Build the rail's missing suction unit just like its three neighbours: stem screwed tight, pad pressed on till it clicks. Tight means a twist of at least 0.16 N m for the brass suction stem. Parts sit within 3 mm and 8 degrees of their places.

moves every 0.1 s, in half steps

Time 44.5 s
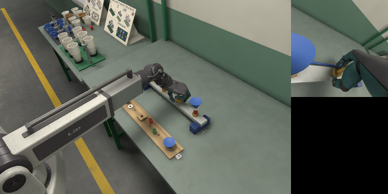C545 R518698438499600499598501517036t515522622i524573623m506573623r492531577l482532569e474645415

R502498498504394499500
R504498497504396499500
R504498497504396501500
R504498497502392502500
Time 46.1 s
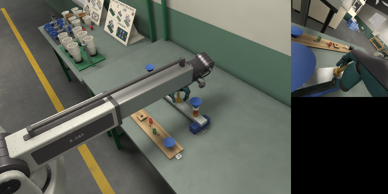C545 R518697438500600500400500507036t515522622i524573623m506573623r492531578l482532570e526645425

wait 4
R500500498
hold
hold
R502498498t500501500i500497500m500499500
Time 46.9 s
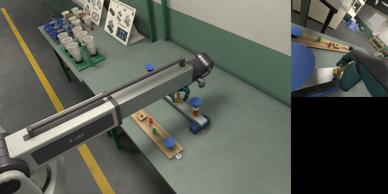C545 R518697438500600500400500507036t515522622i524573623m506573623r492531578l482532570e526646426

R502498498500502500500t500505500i500493500m500496500
Ri500493500m500492500
R502498498500504500500t500505500i500493500m500495500
R502498498500514500500t500505500i500497500m500495500
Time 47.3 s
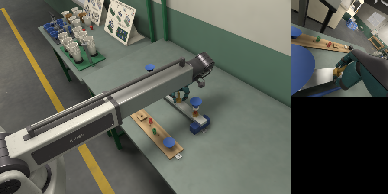C545 R518697438500600500401500511025t515527622i524567623m506568623r492531578l482532570e526645425

R502500498500530500500t500504500m501500500
R502500498500562500500t500502500i499497500m500499500
R502500500500592500500t501511496i498489498m500492497r500500498l501500499
R502500500502606500500t503523490i497483496m499485494r500499496l501499497
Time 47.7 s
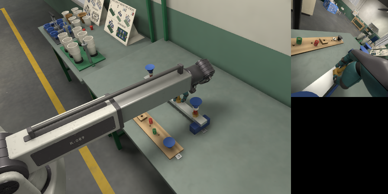C545 R518697438500600499420501560021t515530622i524566623m507567623r492531577l482532569e523645414

R502500500502610500500t504528487i497480495m499483493l502499496
R502500498500612498500t503527488i497482495m499486494r500499496l502499496
R502500498500610498500t502526489m499487495r500499496l502500496
R502500498502608498500t502524490i497485496m499488495r500499496l501499496
